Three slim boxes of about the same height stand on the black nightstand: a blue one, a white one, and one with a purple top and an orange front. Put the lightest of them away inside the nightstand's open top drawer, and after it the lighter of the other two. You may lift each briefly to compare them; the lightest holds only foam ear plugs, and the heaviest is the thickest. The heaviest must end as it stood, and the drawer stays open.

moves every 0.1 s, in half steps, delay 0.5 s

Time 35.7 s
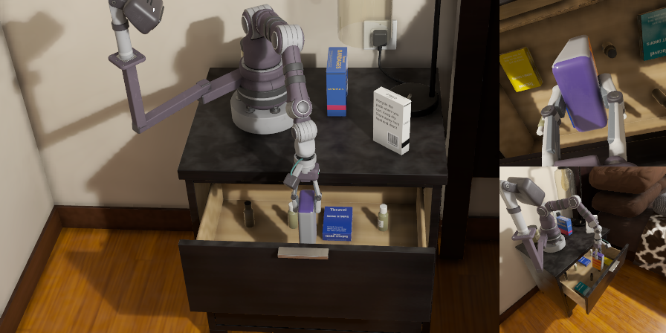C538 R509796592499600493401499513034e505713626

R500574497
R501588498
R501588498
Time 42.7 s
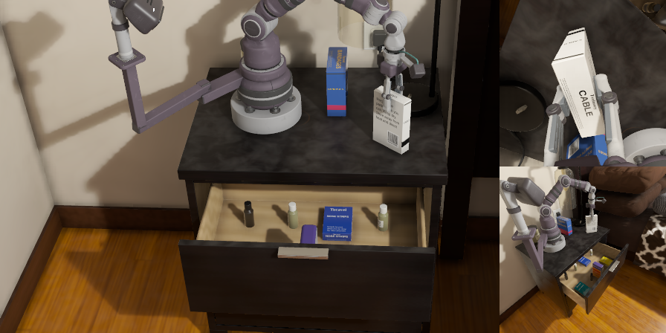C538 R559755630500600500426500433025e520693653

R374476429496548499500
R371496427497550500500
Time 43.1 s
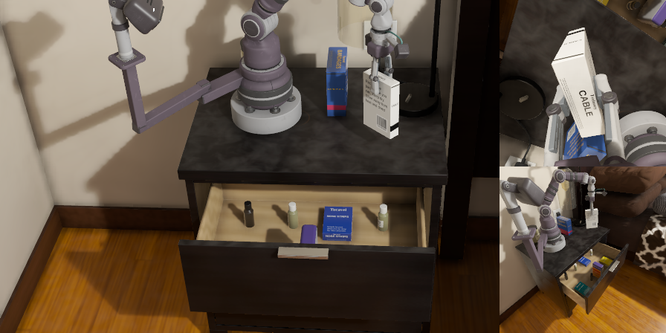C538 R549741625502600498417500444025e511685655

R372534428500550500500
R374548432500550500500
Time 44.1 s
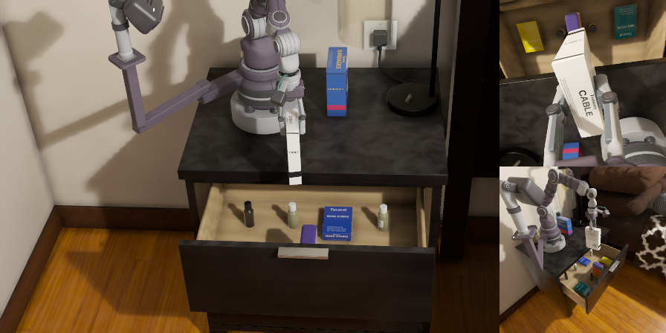C538 R500752598501600497400501507025e497687643

R477636512
R488616508500506500500
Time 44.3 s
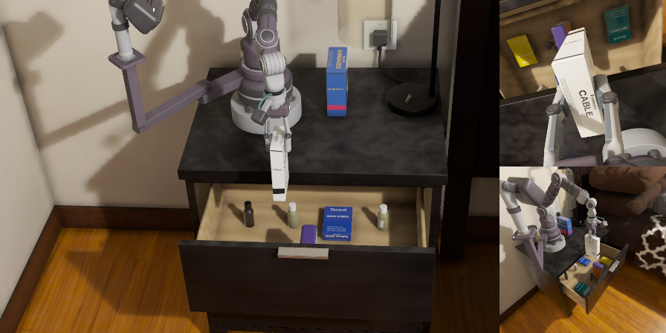C538 R493762596500600498401500516025e496691637

R495588506
R497554503
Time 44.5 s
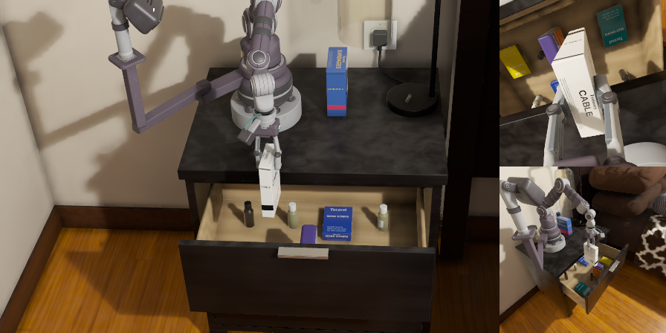C538 R489773596500600499403500523025e495696633

hold
hold
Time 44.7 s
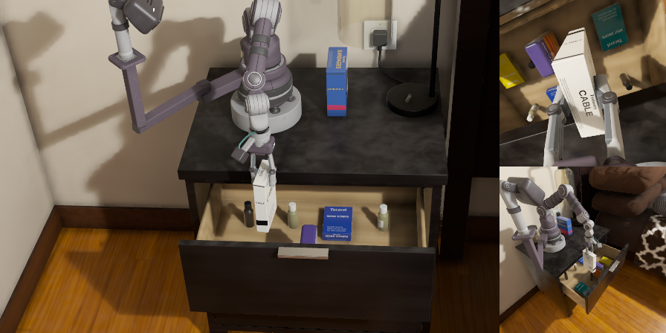C538 R486784597500600500403500525025e494703628

hold
hold
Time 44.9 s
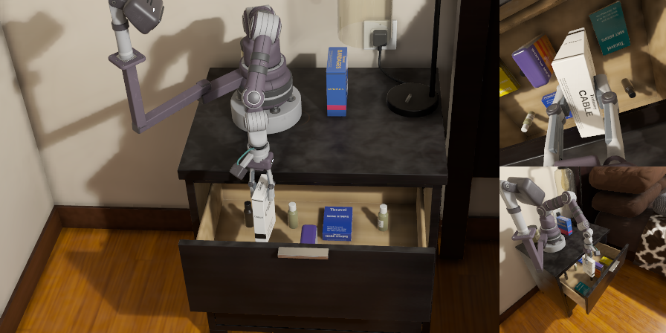C538 R486793597500600500404500527025e494708626

R502522501
R503546503
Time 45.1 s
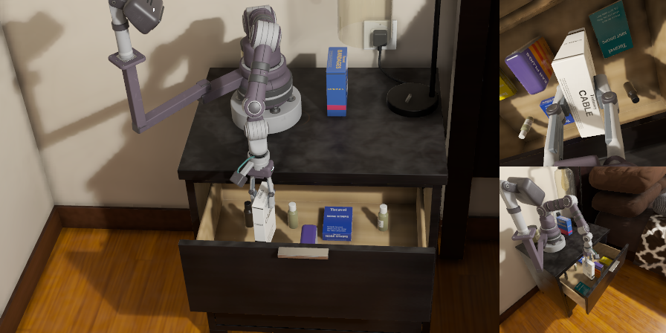C538 R486796597500600500404500527025e493711625

R503574503503500500500
R502588501
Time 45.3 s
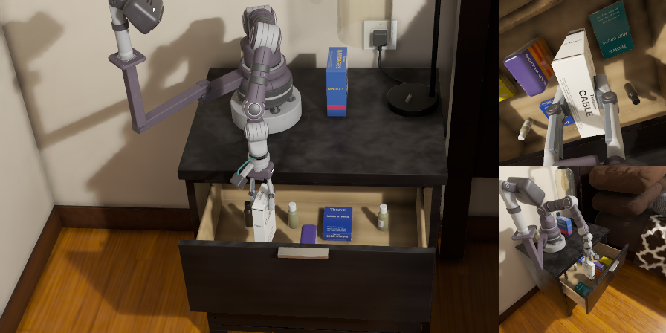C538 R486796597500600499404500527025e493711625

R500590503
R500582503
R502566501
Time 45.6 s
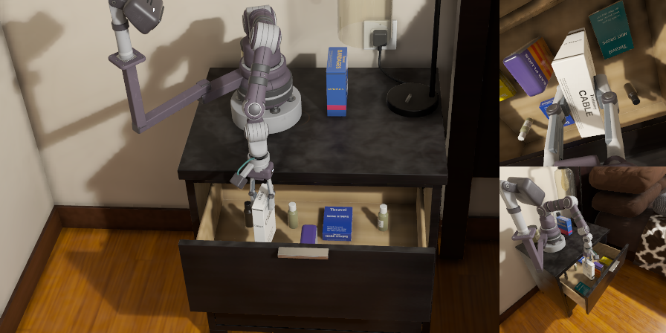C538 R486798597500600500404500527025e493713624

R502550501
R500538500
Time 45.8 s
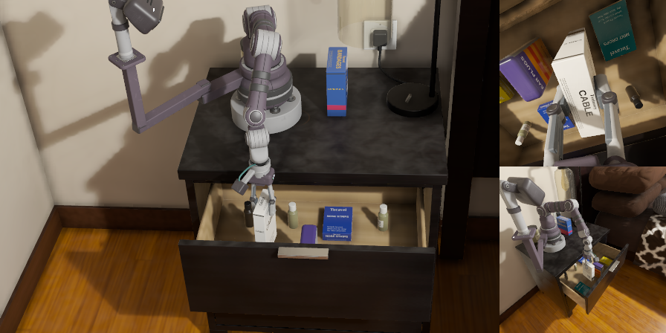C538 R486804598500600500404500527025e493719623

R500528500
hold
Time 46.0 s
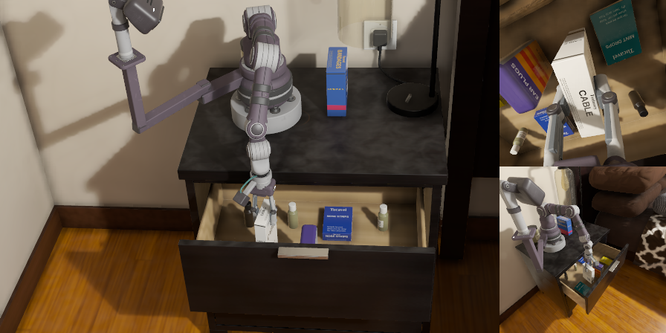C538 R486811598500600501404500527025e492726622

R500508500
hold
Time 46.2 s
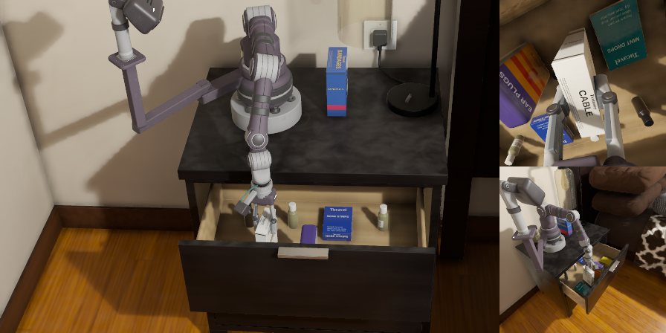C538 R486817598500600501404500527025e492731623

hold
hold
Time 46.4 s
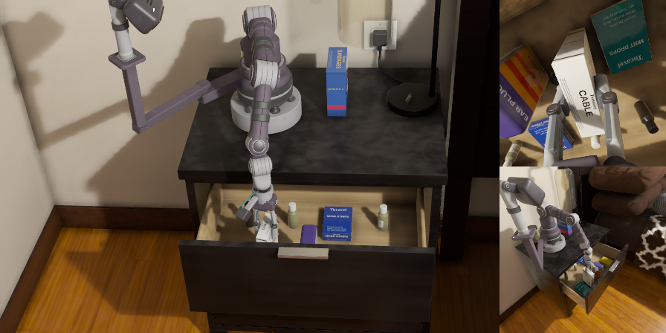C538 R486820598500600501404500527025e491733623

R500502500497500500527
hold
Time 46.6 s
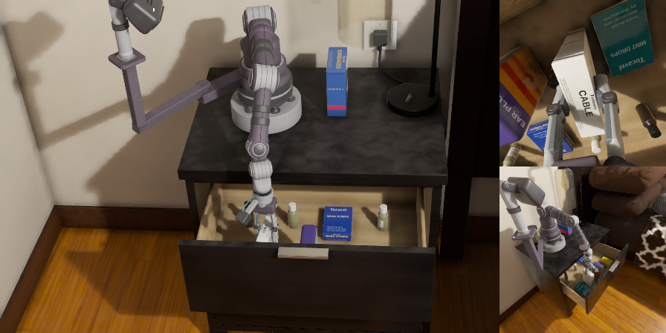C538 R486821598500600501404500527025e491734623

R500500500
hold
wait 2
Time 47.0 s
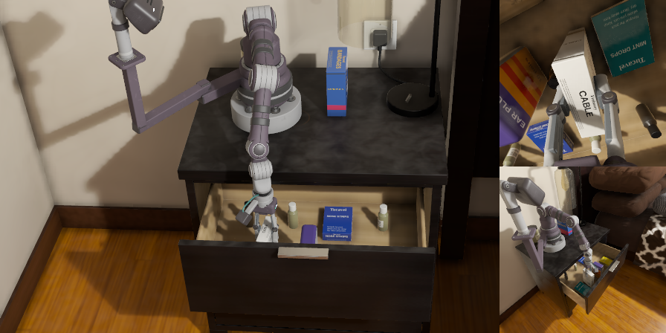C538 R486821598500600501404500527025e491734623

hold
hold
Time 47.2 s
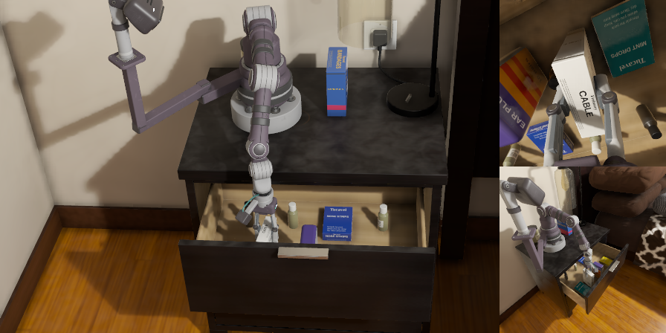C538 R486821598500600500404500527029e491734623

hold
hold
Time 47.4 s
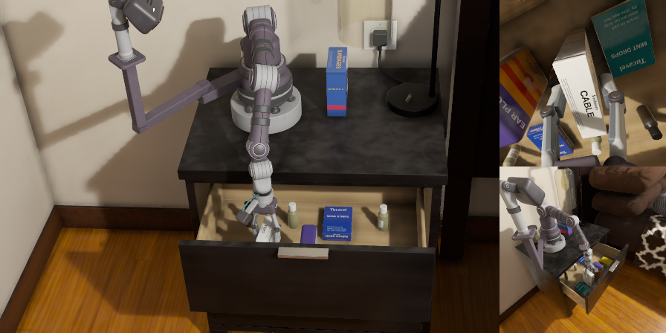C538 R486821598500600500404500527044e491734623

hold
hold
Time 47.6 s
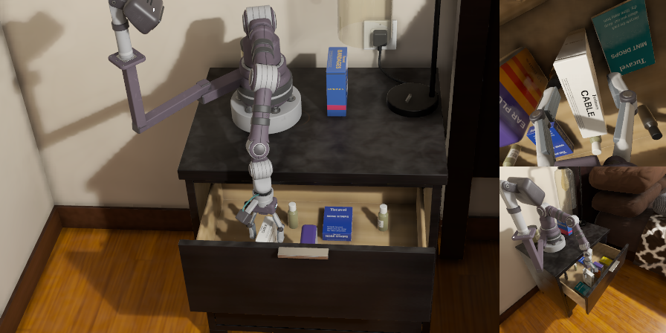C538 R486821598500600500404500527052e491734623

hold
R498476499
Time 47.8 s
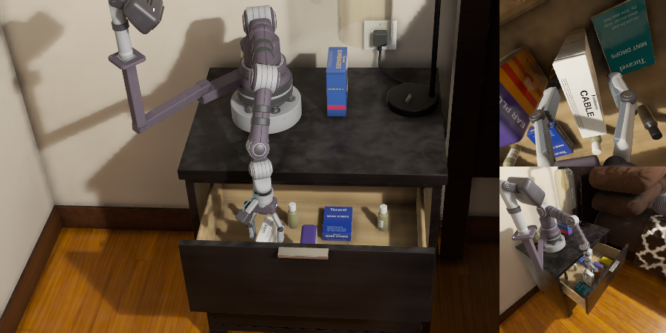C538 R486821598500600500404500527052e491734623

R498450499
R500416497
R500392497
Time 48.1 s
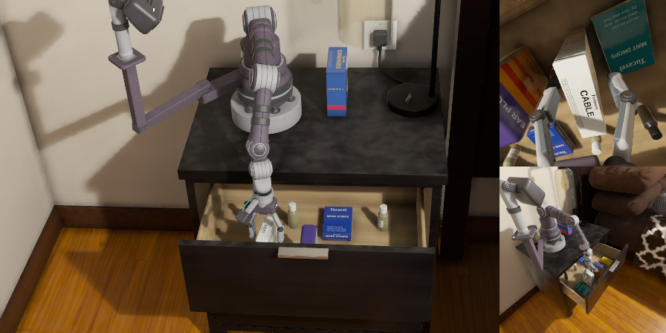C538 R486821598500600500404500527052e491734623

R498374496
R495366493e500388521
R497362495
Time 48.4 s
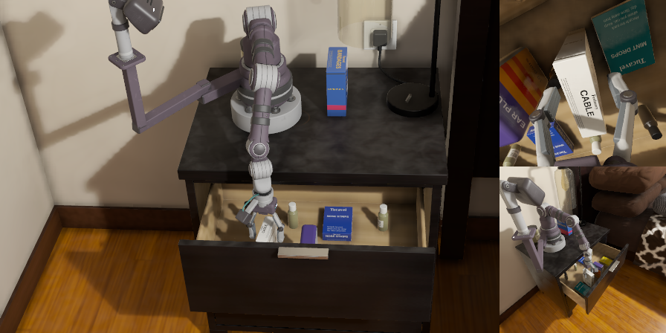C538 R486819598500600500404500527052e492731623

R498362496503500500533
R500364500
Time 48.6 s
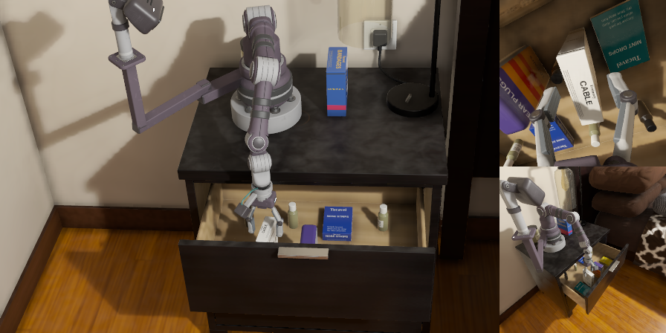C538 R486813598500600499404500527052e493723623

R502372504500500500539
R504394508500500500500
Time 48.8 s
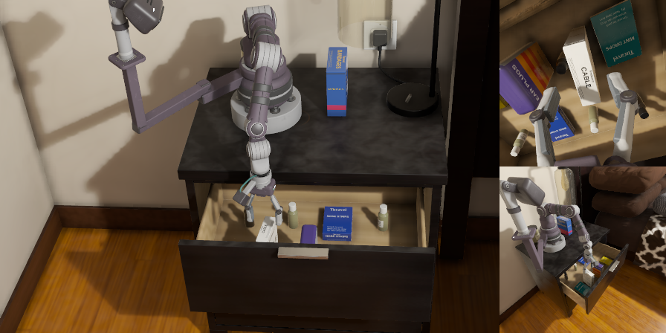C538 R486802597500600499404500527052e494714624

R505420510
R505454507
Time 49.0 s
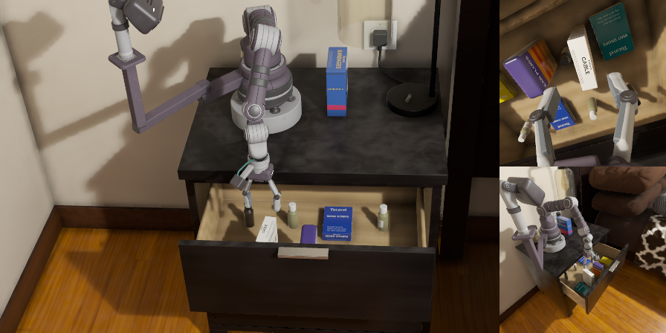C538 R485791596500600499404500527052e493705627

R503478505
hold
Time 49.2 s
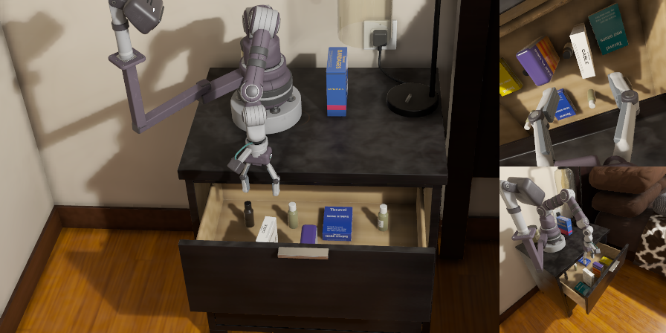C538 R485780596500600500404500527060e493698631

hold
hold
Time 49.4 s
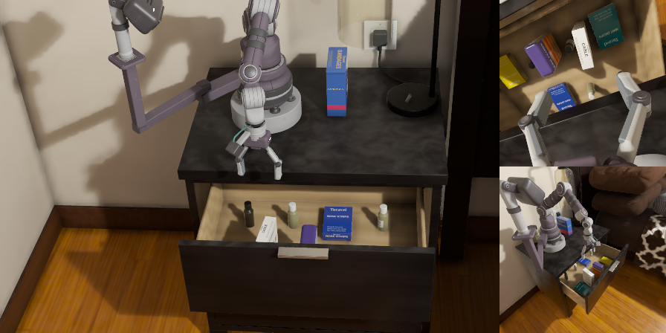C538 R486771597500600499404500527077e494694634

hold
hold
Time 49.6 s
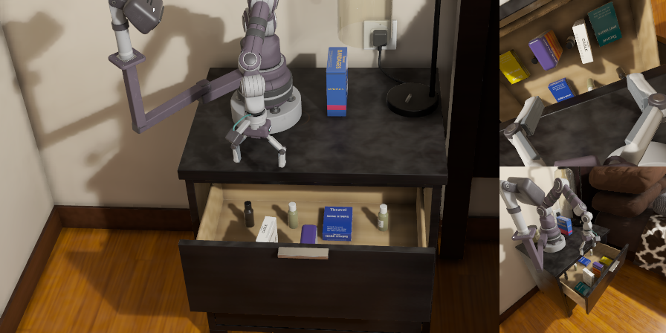C538 R486768598500600499404500527091e494692636

hold
hold
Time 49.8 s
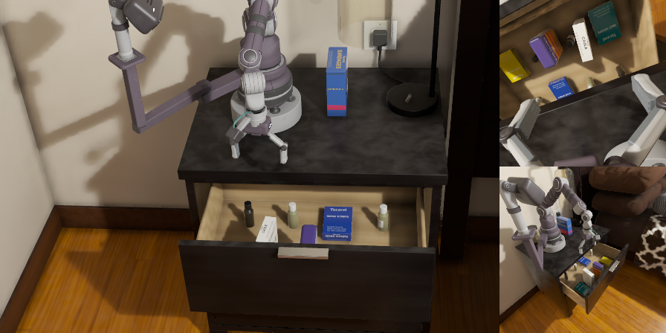C538 R486767598500600500404500527092e494692636

hold
hold
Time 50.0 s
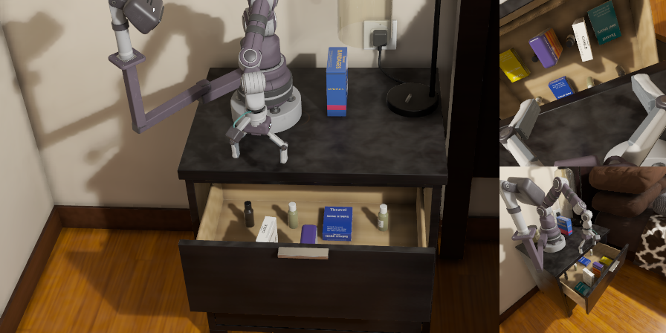C538 R486767598500600500404500527092e494692636

hold
hold
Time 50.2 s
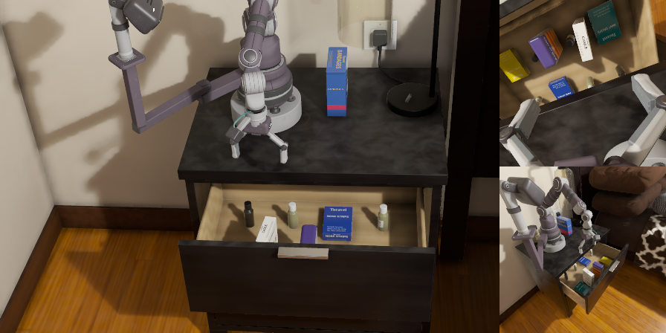C538 R486767598500600500404500527092e494692636

hold
hold
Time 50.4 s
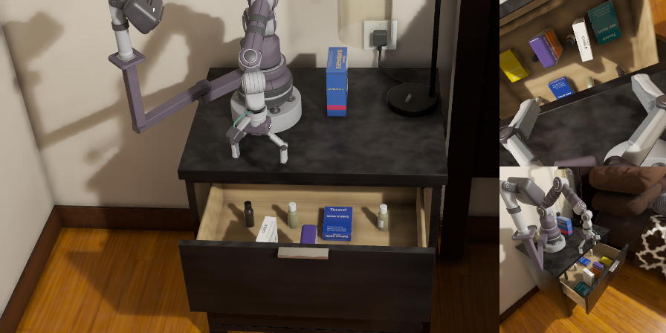C538 R486767598500600500404500527092e494692636

hold
hold
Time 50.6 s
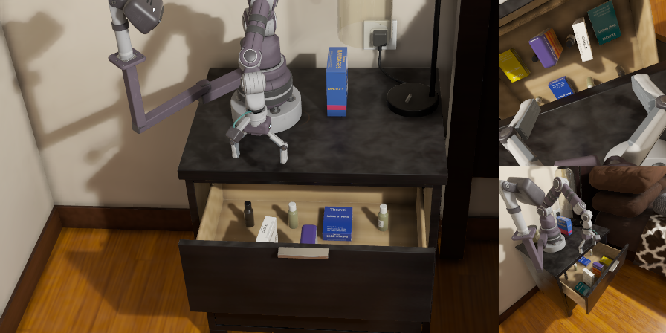C538 R486767598500600500404500527092e494692636

done
